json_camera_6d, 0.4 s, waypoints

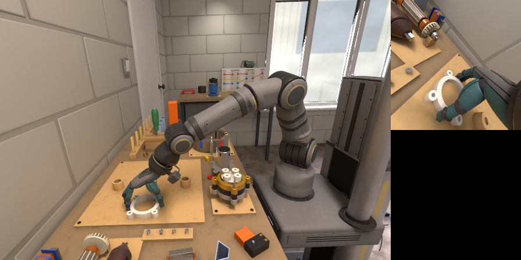R -141 207 539, 3 94 33, -100 4 -1, 77, tips 13 -7 104, 20 83 105, 6 83 105. Base. Camera 383, -3 -94 -33
{"arm": {"position": [-0.141, 0.207, 0.539], "rotation": [0.022, 0.332, -0.943, -0.999, 0.040, -0.009], "gripper": 0.077, "thumb": [0.013, -0.007, 0.104], "index": [0.020, 0.083, 0.105], "middle": [0.006, 0.083, 0.105]}, "base": [0.000, 0.000, 0.000]}

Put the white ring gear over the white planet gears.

{"arm": {"position": [-0.139, 0.193, 0.534], "rotation": [0.026, 0.333, -0.943, -0.999, 0.042, -0.013], "gripper": 0.059, "thumb": [0.014, 0.021, 0.105], "index": [0.019, 0.070, 0.106], "middle": [0.005, 0.072, 0.105]}, "base": [0.000, 0.000, 0.000]}
